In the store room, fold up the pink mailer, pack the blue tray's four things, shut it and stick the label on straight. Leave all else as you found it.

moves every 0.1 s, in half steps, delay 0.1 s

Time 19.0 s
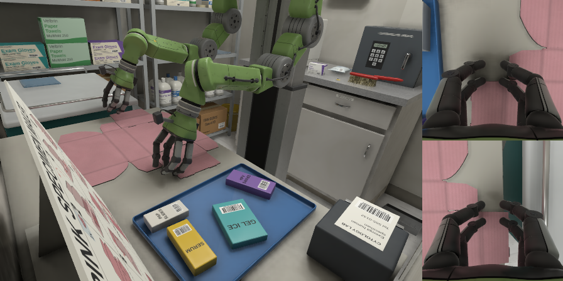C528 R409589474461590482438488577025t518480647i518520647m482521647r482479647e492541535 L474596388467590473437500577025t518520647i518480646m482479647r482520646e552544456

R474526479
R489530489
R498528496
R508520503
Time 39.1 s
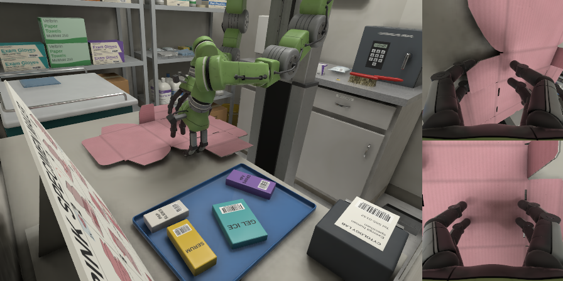C528 R475593469469591474436500577089t518447647i518553647m482553646r482447647e522552556 L483593420473591532443458570060t518538647i518462646m482462646r482538646e555537454

R478510486
R498518500
R505520506
R505520506 L499488506
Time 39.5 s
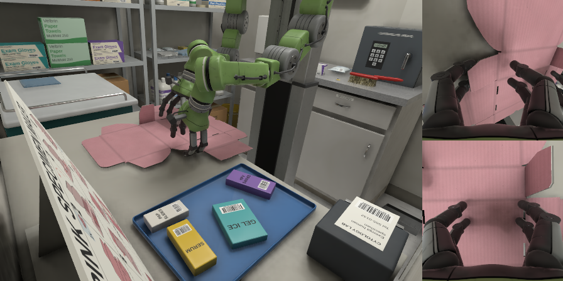C528 R469594465465589470436500577089t518447647i518553647m482553646r482447647e521553554 L483593420473591533443458570060t518538647i518462646m482462646r482538646e555537454

R505522506 L493472513
R505524506 L486460520
L480462524
Rm500498501 L477466527m500500501
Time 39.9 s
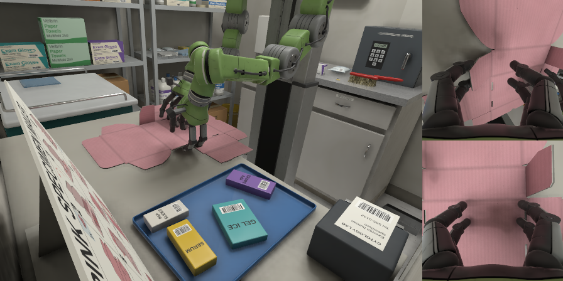C528 R469595465464588469436500577089t518447647i518553647m482554646r482448646e521553554 L482588422472591532443458571061t518538647i518461647m482462646r482538646e555536455

R503524508 L473472531
Rm500497502 L471480535
L470490537
L470500537i500502500m500502499
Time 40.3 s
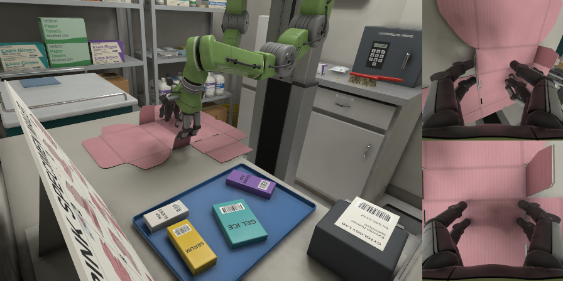C528 R469595465464588469436500577089t518447647i518553647m482555646r482448646e521553554 L477583428473591532443458571061t518538647i518461647m482461647r482538646e553535457

Rm500497502 L470508537
Rm500496502r500498501 L471516535
L475524533i500502500
L479532528
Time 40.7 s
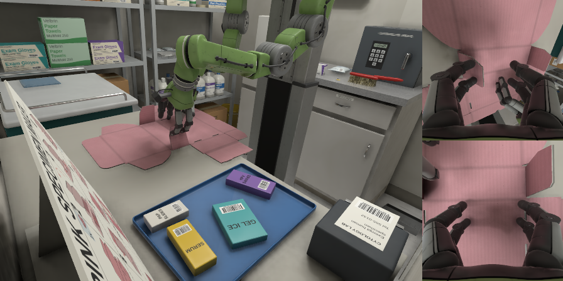C528 R469595465464588470436500577089t518447647i518553647m482554647r482448646e521553554 L471584435473591532443458571061t518538647i518461647m482462647r482538646e550535459

L482538522
Rm500496501 L487532515
Re503502508 L495516507e498530502
hold
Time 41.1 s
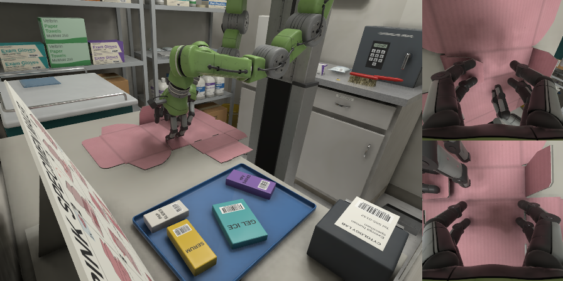C528 R469595465464588470436500577089t518447647i518553647m482554647r482447647e521553554 L467591440473591532443458571060t518538647i518463647m482462646r482538646e549538461

Lm500499500
hold
Li500499500
Rm500496501
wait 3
L500502498
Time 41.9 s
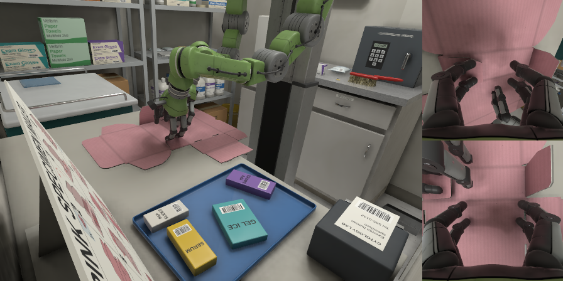C528 R469595465464588470436500577089t518447647i518553647m482553646r482447647e521552554 L467591440473591532443458571059t518538647i518463647m482462646r482538646e549541461

hold
Rm500495501 Lm500498501
L500500500
R503522506 L500496500t500503500i500496500m500495501r500503500
R502504504 L506482497t500508500i500491500m500488500r500508500
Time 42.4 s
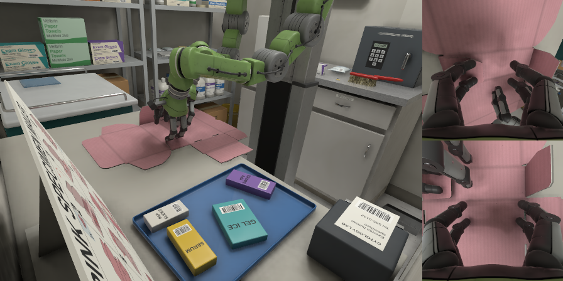C528 R469595465464588470436500577089t518447647i518553647m482553646r482447647e521552554 L467591440473591532443458571060t518538647i518463647m482463647r482538646e549541461

R503484506500498500500t500503500i500498500m500495501r500502500 L513468493500498500500t500513500i500486500m500481499r500513500
R515472533t500508500i500492500m500491500r500509500 L522462482t500512500i500488500m500480499r500512500
R533466563496500500500t500512500i500488500m500489500r500511500 L530464477i500492500m500485498
R551482585494500499500i500488500m500489499r500512500 L540478496m500497499r500504500
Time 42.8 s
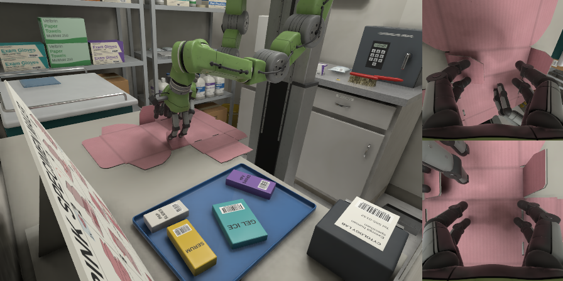C528 R470592467464588470436500576084t518450647i518550647m482548647r482449647e522552556 L469586438472591532442458570083t518550647i518451647m482446647r482549647e550541461

R557496591492500501500t500506500i500488500m500488500r500512500 L544492520m500505500
R563506590494500501500t500504500i500488500m500489500r500512500 L548502533
R567508586494500499500t500505500i500495500m500495500r500510500 L548502533m500505501
R572508577t500506500i500495500m500496500r500505500 L547504531
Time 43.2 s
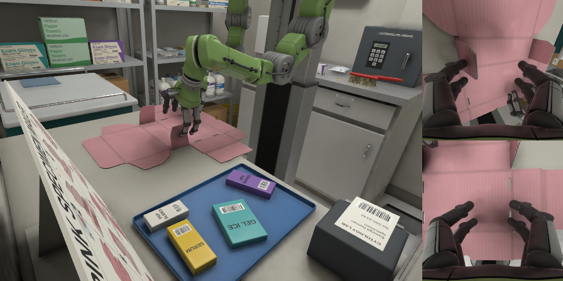C528 R481590485464587466436504576060t518460647i518536647m482535647r482463647e530551576 L478584439472591532442458570090t518553647i518447647m482444646r482553647e556543464

R578508573r500503500 L543506528498500498500
R581506568t500505500 L527510523488498501500
R577510565t500502500i500496499m500496499r500505499 L506512518474496503500
R561524550t500509498i500486497m500486497r500514497 L497514514466494503500
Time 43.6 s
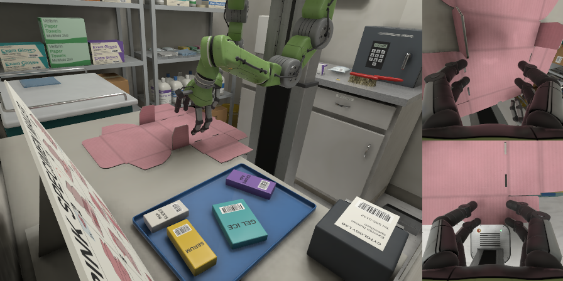C528 R496592500465587464436505576049t518466647i518531647m482531647r482469647e531545598 L486585445472592528442460571090t518553647i518447647m482447647r482553647e564547470

R542540536t500502499i500497499m500497499r500503499 L495516513464494506500
R518558514t500501501i500503501m500503501r500496501 L495516513464494506500
R498566496t500497501 L495516511464494506500
R482564480t500499501m500505501r500495501 L497516510465494508500
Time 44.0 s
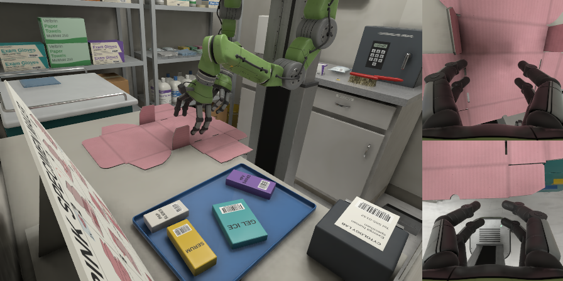C528 R505599508465587464436505576039t518471646i518526646m482525646r482474646e522542607 L484588447468595504440477576090t518553647i518447647m482447647r482553647e570550478

R473554477 L497516510465494508500
R480532484 L497514512465494508500
L497516512466496505500
R500500500 L499518510478498504500
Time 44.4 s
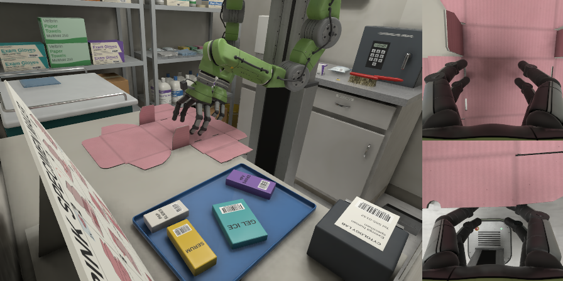C528 R500610504465587465436505576045t518470647i518530647m482530647r482470647e528546602 L483591448465591479437494577090t518553647i518447647m482447647r482553647e577553483

L503522506
L504524504
R502496498 L504526502
R500474498 L506528501500500500500
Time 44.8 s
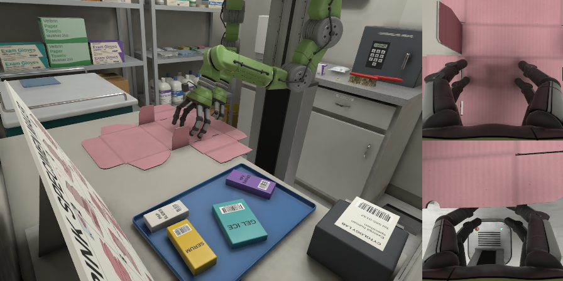C528 R500610504465587464436506576045t518470647i518530647m482530647r482470647e528546602 L483595449463588470436500577090t518553647i518447647m482447646r482552646e580554485

R495448494 L506532501
R489436489 L506534501r500501501
R482434484 Lm500502501r500502501
R475434476
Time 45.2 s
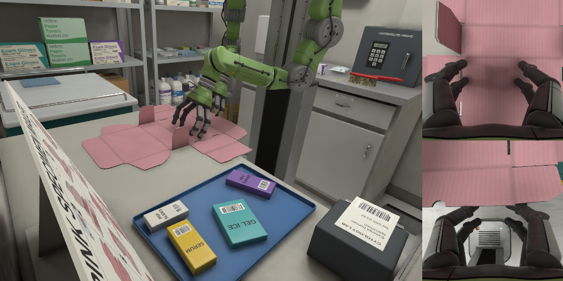C528 R500602504465587464435505576045t518470647i518530647m482530647r482469647e529545602 L483595450462587469436500577090t518553647i518447647m482445646r482552646e580554485

R469438471500502500500 Lm500503502
R462450466502502498500 Lm500504502
R458462462504502496500e511524433 Lr500504502e508502501
R454474458507500491500t501500499 Lm500504502
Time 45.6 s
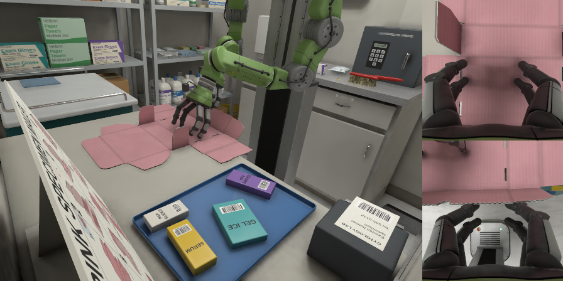C528 R495591499466587465436505576045t518470647i518530647m482530647r482469647e532546595 L483595450462587469436500577090t518553647i518447647m482445646r482551646e580554485

R449486455509500489500 Lm500505502
R447498455513498487500 Lr500504501
R447510457515498484500 Lr500504501
R452524461511498487500t500500501 Lr500504501
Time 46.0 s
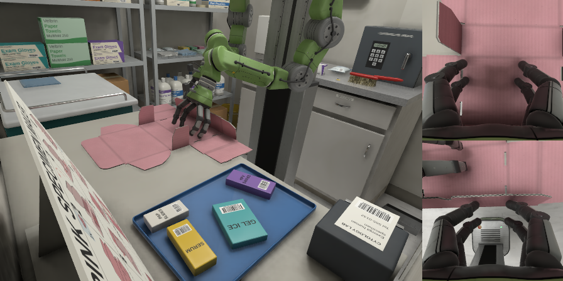C528 R486588492473592471436505577045t519470646i518531647m482530647r482469647e532550578 L483595450462587469436500577090t518553647i518447647m482446646r482552647e580554485

R460532466507498489500
R474526479 Lm500505501r500505500
R489516489502498498500
R513498509496500504500
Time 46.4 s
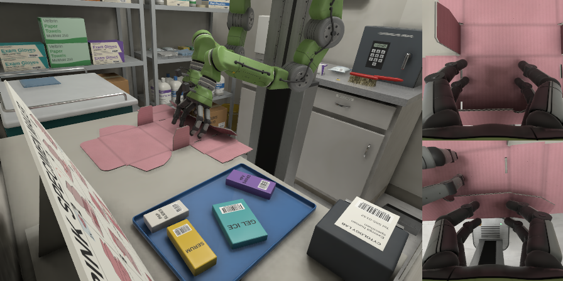C528 R480591487479595476436505577045t519470647i518531645m482530647r482469647e527551567 L483595449462587469436500577090t518553647i518447647m482446647r482552647e580554485

R535482529491500511500
R548484555485500516500 Lm500506502
R548494574486500518500 Lm500506502
R520502576501500506500 L506534503
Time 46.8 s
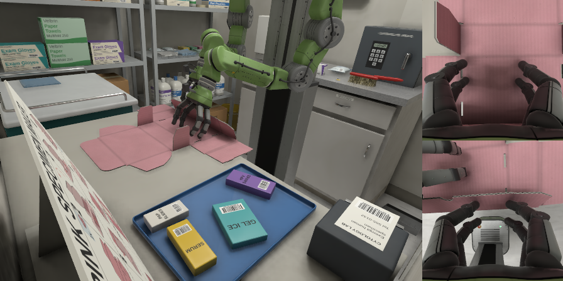C528 R486588492471591470436505577045t519470647i518531647m482530647r482469647e532550580 L483595449462587469436500577090t518553647i518447647m482446646r482554646e580554485

R487504572517500492500
R467506568528500483500
R465508568532500481500 Lm500507502
R461508568526500483500
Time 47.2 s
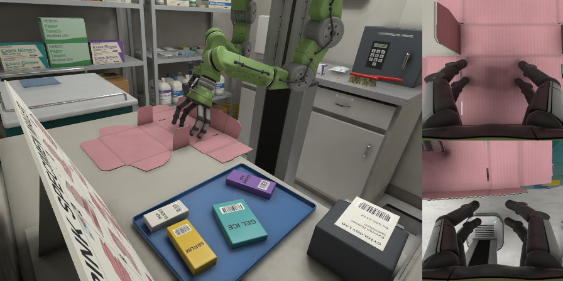C528 R486588508473593477436500577045t519470647i518531647m482530647r482469647e539547588 L483595449462587469436500577090t518553647i518447647m482446646r482553647e580554485

R454510565520500484500 Lm500507502
R454512559517500486500
R459510548513502489500
R473506529510502495500
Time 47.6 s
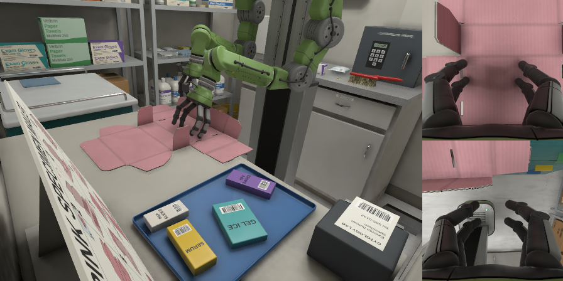C528 R478590522484598491436496576045t519470647i518531647m482530647r482469647e542546579 L483595449462587468436500577090t518553647i518447647m482446647r482553646e580554485

Lm500508501
hold
hold
Lr500503501
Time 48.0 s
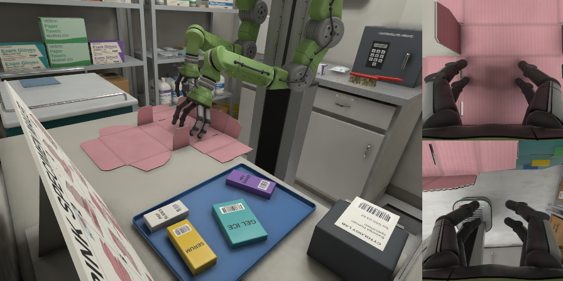C528 R475591526486599495436495577045t519470647i518531647m482530647r482469647e542545577 L483595449462587469436500577090t518553647i518447647m482446646r482554646e580554485

hold
R494502497
hold
R496502496
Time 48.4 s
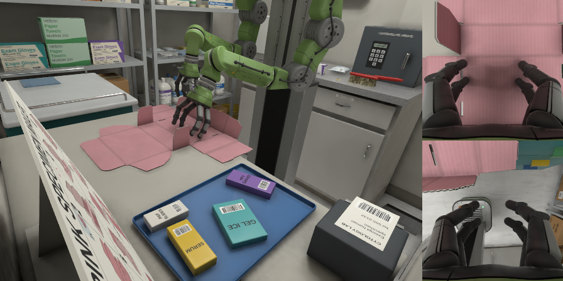C528 R475591526486599495436495577045t519470647i518531647m482530647r482469647e542545576 L483595449462587469436500577090t518553647i518447647m482446646r482554647e580554485

Lm500508502
Lr500502501
Lm500509502
R487502491500498498500
R472504481
R461506472500496500500 Lr500502500
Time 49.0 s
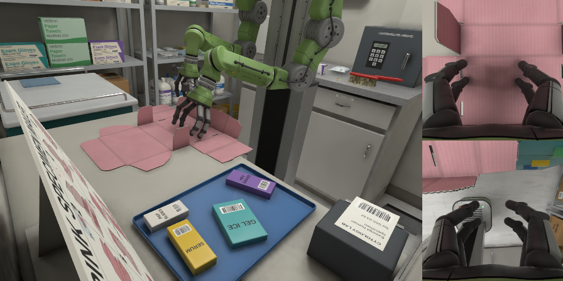C528 R474591525486599495436495577045t519470647i518531647m482530647r482469647e541546576 L483595449462587469436500577090t518553647i518447647m482446647r482553647e580554485

R457506470
R459506468500496500500
R461504468
R464504465
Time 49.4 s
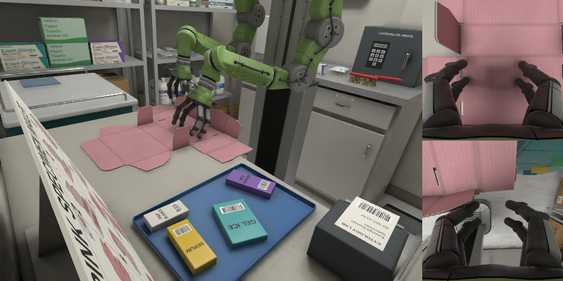C528 R467592520486599495434495575045t519470647i518531647m482530647r482469647e533547569 L483595449463587468436500577090t518553647i518447647m482446647r482554646e580554485

R466504461498500498500 Lm500510501
R472506459493500495500t499500499
R475506456491500493500
R483506455489502491500 Lr500501501
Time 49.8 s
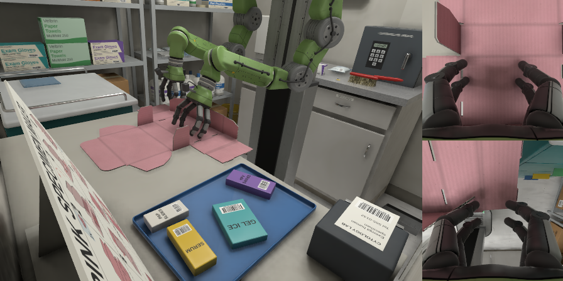C528 R460593512488599493433497574045t519470647i518531647m482530647r482469647e526548563 L483595449463587468436500577090t518553647i518447647m482446646r482554646e580554485

R491504453489502489500t500499500
R502500456485500487500 Lm500510502
R514496460482500486500
R522492464485500487500
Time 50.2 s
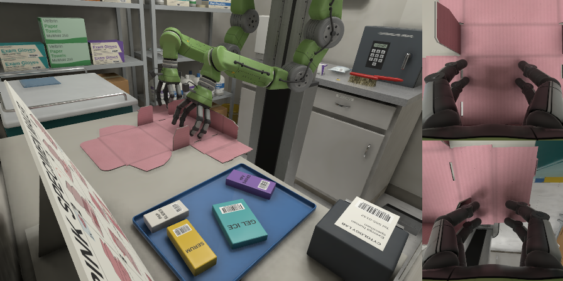C528 R459593503496599485434509575045t518470646i518531647m482530647r482469647e520549559 L483595449462587469436500577090t518553647i518447647m482446646r482554646e580554485

R529492465487500489500 Lm500511502r500500502
R531496465491500493500
R531504465r500498500
R533510469
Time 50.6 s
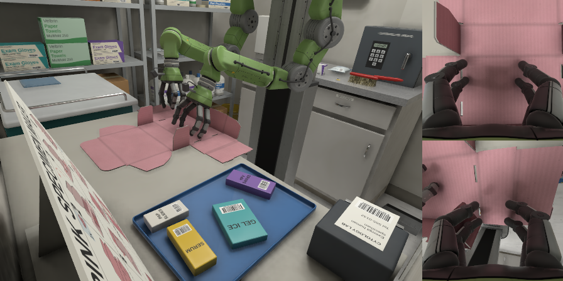C528 R465592496503597476435520573045t518469646i518531647m482530647r482471647e520549559 L483595449462587469436500577090t518553647i518447647m482446646r482553647e580554485

R538514476r500497500 Lm500512502r500501501
R531512487
hold
Rr500498500
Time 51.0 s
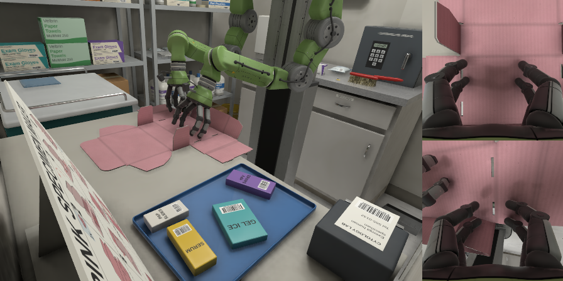C528 R472594491503597476435521573045t518469646i518531647m482530647r482470646e522550560 L483595449462587469436500577090t518553647i518447647m482446647r482553647e580554485

hold
R498502498t500499500i500501500m500501500r500497500
R489498489498500500500t500494500i500507500m500507500r500491500 Lm500512501
R477494476496500504500t500488501i500512500m500512500r500484500
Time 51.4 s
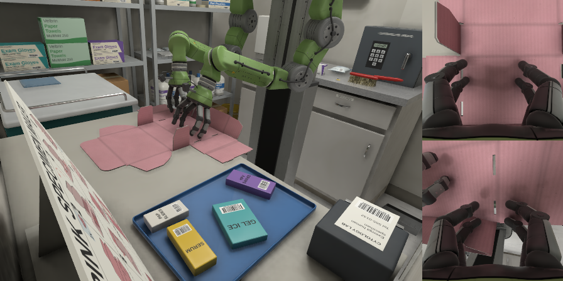C528 R472594491503597475435521573045t518469646i518531647m482530647r482469646e522550560 L483595449462587469436500577090t518553647i518447647m482446647r482553647e580554485

R467490467495500507500t500484500i500516500m500517500r500477499
R464490465493502509500t500483500i500517500m500517500r500474498
R462492466491504511500r500478498 L504518504m500512501r500499500
R462494466489504513500r500493500 L500492502500500500500m500511501r500501500
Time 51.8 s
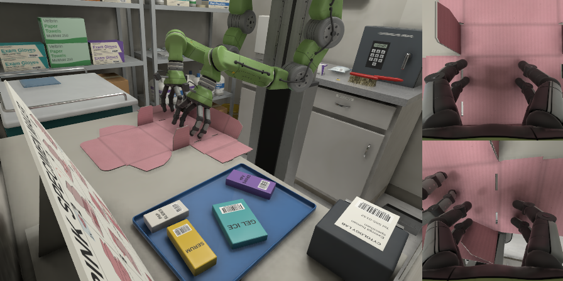C528 R467592485499596472435521573077t518453647i518546647m482546647r482447646e519550556 L483595449462587469436500577090t518553647i518447647m482447646r482554647e580554485

R467492467487504513500r500505501 L509474491500500500500t500494500i500506500m500509500r500494500
R473492469487502513500r500510501 L525462471504498496500t500489500i500511500m500508500r500489500
R489494467491502515500 L544462459509496489500t500489500i500512500m500509500r500489500
R507498465498502516500 L548464457511494489500t500493500i500512500m500512500r500489500
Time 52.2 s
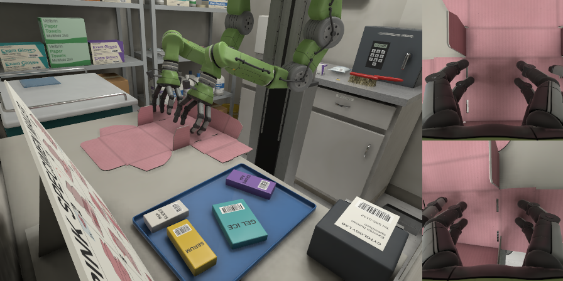C528 R459591478491593465435521573090t518447647i518552647m482552647r482443646e517551554 L485591447464588470436500577080t518547647i518452647m482457647r482550647e580553485

R520500464502502518500 L557466472509496487500t500495500i500512500m500511500r500488500
R530504463504502518500 L574470497509498487500t500496500i500510500m500505500r500488500
R534506462504500518500 L586470517509498487500t500491500i500505500m500503500r500495500
R536506462504500518500 L591470525509500485500t500495500i500504500r500495500
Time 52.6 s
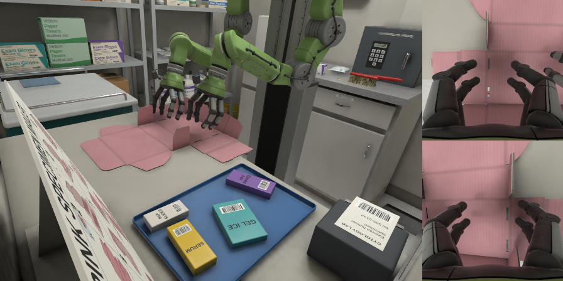C528 R462591470479592466434513574090t518447647i518552647m482552647r482447646e518551553 L497584442472593475434500575057t518539647i518466647m482468647r482536647e582551484

R537504464504500518500 L592474531509500485500t500495500
R537506464504502518500 L590482537511500485500t500497499i500505499m500505499r500494499
R527512473501500514500 L587492545511498487500t500491498i500513497m500513497r500487497
R515520486501500506500 L583500550509500487500t500498499i500503499m500503499r500496499
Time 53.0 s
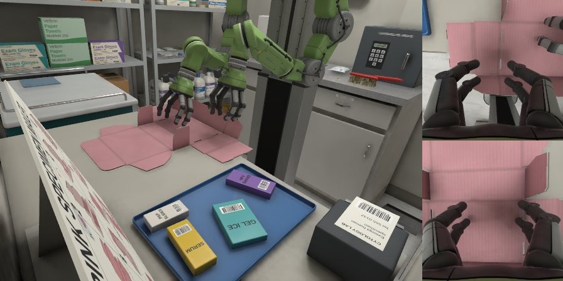C528 R469592463468589469433502574090t518447647i518553647m482552647r482447646e520552551 L516579448481596481434501575047t518532647i518470647m482470647r482531647e593549489

R504524500 L577514542509500489500t500500501i500497501m500496501r500503501
R503526506 L565530526507500489500t500503501
R503528508 L554544499505498491500i500495501m500495501
R503534508 L544550473503500492500r500502500
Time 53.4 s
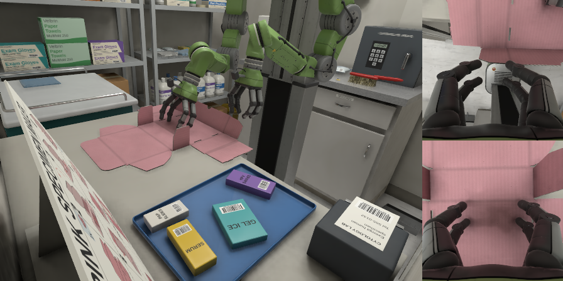C528 R470595460465588469433500574090t518447647i518553647m482553646r482447646e520552551 L531581456487598487434502575043t518530646i518472646m482471647r482529647e605546494

R503536508r500500501 L538546458501500494500
Rm500500501 L537534450497500494500
Rr500500502 L528520459
hold
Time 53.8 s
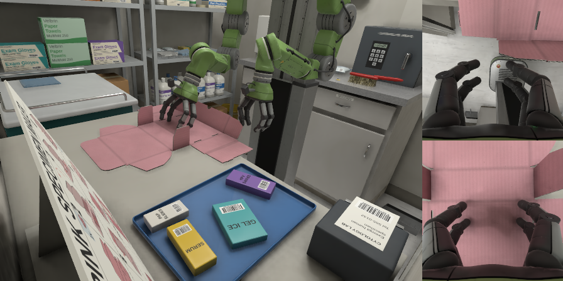C528 R471595460464588468433500574090t518447647i518553647m482554646r482447645e520552551 L541590449491599488434504575045t518530646i518470647m482470647r482530647e606547500

Rm500499502 L499502494
L498500498
Rm500498502r500499502 L498500498500500498500
L489502489
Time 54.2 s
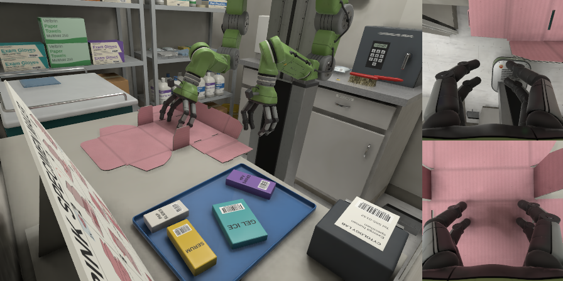C528 R471595460465588468433500574090t518447647i518553647m482554646r482448646e520552551 L543591446492599487434505575045t518530646i518470647m482470647r482530647e606547501

R501538508 L473504475
L462506466500502500500
L460506464
Rm500498502 L458506464
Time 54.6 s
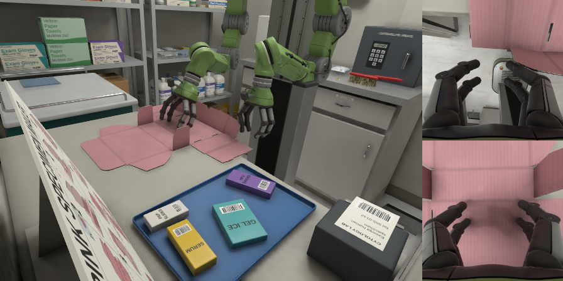C528 R471595460465588468433500574090t518447647i518553647m482554646r482448647e520552551 L538592441492599487435505575045t518530646i518470647m482470647r482530647e601548497

Rr500498501 L456504466
L453504473502500504500
L452504479507500505500
Rm500497501 L450506485511500509500
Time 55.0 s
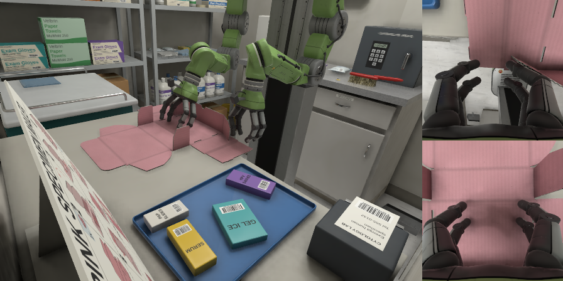C528 R471595460465588468433500574090t518447647i518553647m482554647r482448647e520552551 L530593436491599488435503576045t518530646i518470647m482470647r482530647e593550491

L447506493513500511500
L450502505515500513500
Rr500497501 L455496517516500515500
L462492526516500515500t500501501
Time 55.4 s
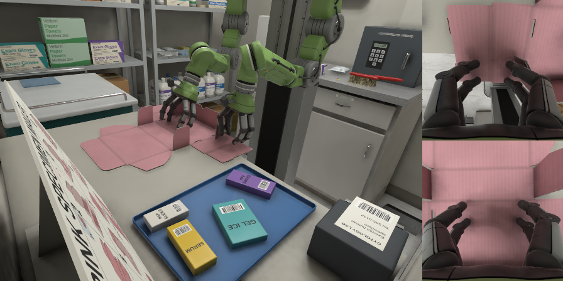C528 R471595460465588468433500574090t518447647i518553647m482554646r482447647e520552551 L520593436483599498435491575045t518530646i518469647m482470647r482531647e587550486

Rm500497502 L467492533515500513500
L467496535511500509500
L465504536
L472510537t500499499r500503500
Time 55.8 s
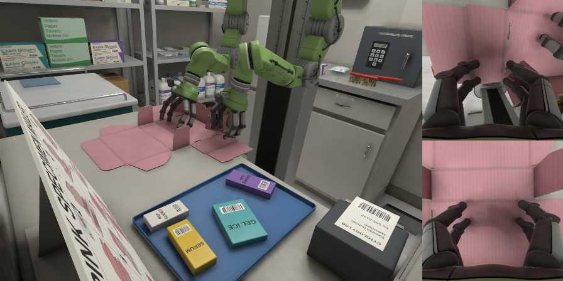C528 R471595460465588468433500574090t518447647i518553647m482554647r482448647e520552551 L513592443476597506436480574046t518531647i518469647m482470647r482529646e586551485

L480514542
L489514533
Rm500496502 L494508517
L485502493r500503501
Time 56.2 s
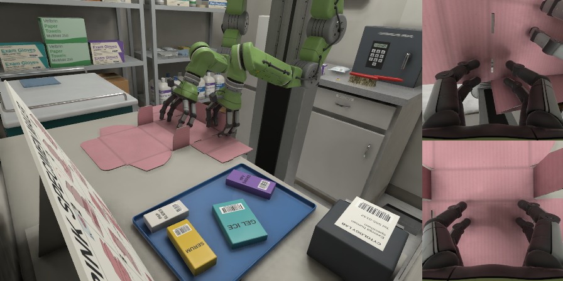C528 R471595460465588468433500574090t518447647i518553647m482553647r482447647e520552551 L510594450476597506436480574045t518530646i518469647m482470647r482530646e587552486

L471502475498498502500
Rm500497501r500497500 L456494460498500498500
L449484453501502488500
L442472448502502482500r500500499
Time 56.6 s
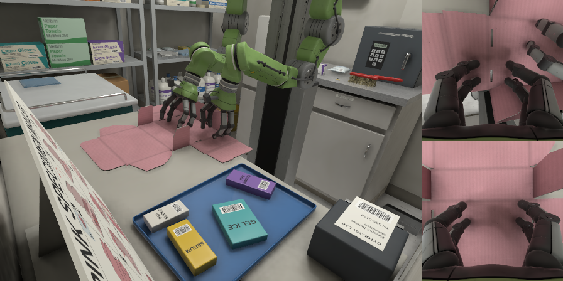C528 R471595460464588468433500574090t518447647i518553647m482553647r482447647e520552551 L504593445477597505436481574045t518530646i518469647m482470647r482532647e583551483

Rr500497501 L440470446502502480500i500501500m500501500r500499500
L440472448500502482500t500496500i500505500m500506500r500494500
L443478452499502486500r500495500
L449484457499500490500t500496500i500505500m500506500r500494500
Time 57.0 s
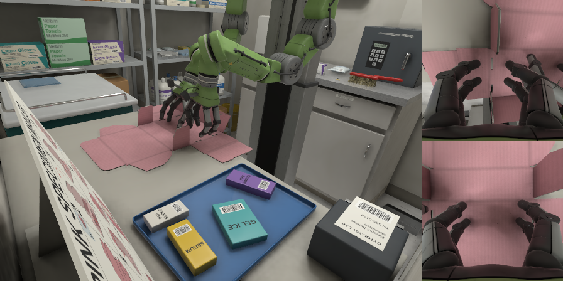C528 R470595460465588468433500574090t518447647i518553647m482553646r482447646e520552551 L493588435490599507435488575041t518528646i518472647m482472647r482529647e564545471

L460492466499500494500t500496500i500504500r500495500
L473496477t500493498i500510497m500511497r500489497
R503538508 Lt500498500i500502500m500501500r500497500
Lt500495499i500508498m500508498r500492498
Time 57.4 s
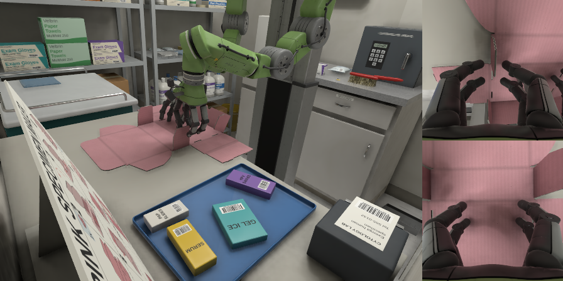C528 R470595460465588468433500574090t518447647i518553647m482553646r482447646e520552551 L486586429494600507435491575027t518522645i518479645m482480646r482521646e553539465

Lt500501501i500497501m500496501r500503501
Lt500501501i500497501
hold
hold
